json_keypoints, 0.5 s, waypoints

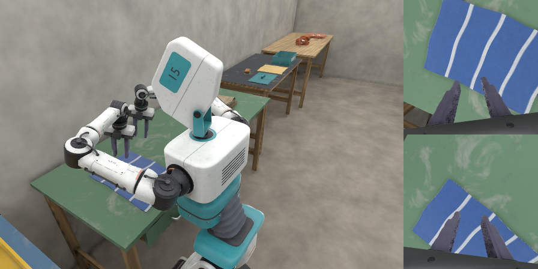R 566 -101 979, 18 5 -98, -84 -51 -18, 44. L 506 81 979, 17 5 -98, -84 -51 -17, 44. Base. Camera -392 631 1681, 51 -68 -52, -81 -58 -2
{"right": {"points": [544.9, -106.8, 1096.5, 593.3, -84.8, 984.2, 539.4, -117.8, 972.9]}, "left": {"points": [485.2, 75.7, 1097.5, 478.6, 64.6, 973.9, 532.8, 97.7, 984.8]}, "base": [0.0, 0.0, 0.000]}

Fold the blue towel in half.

{"right": {"points": [604.8, -91.1, 1031.1, 650.8, -62.4, 919.3, 622.6, -119.6, 911.5]}, "left": {"points": [577.2, 113.6, 1031.8, 594.2, 84.9, 912.1, 622.7, 142.3, 919.8]}, "base": [-0.1, 0.0, 0.000]}
